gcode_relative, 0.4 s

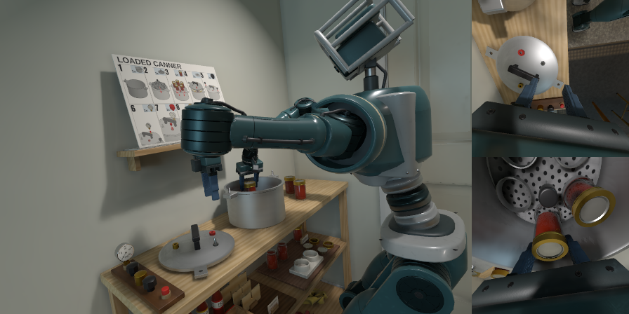R 541 -17 122, 30 -15 -94, 41 91 -2, 57. L 395 329 202, -2 1 -100, -94 35 2, 50. Base. Camera -151 789 397, 68 -73 -13, -74 -67 -12

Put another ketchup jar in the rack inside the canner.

T1 G91 G1 X-0.4 Y-0.3 Z-2.9 A0.0 B0.0 C0.0 S47.1
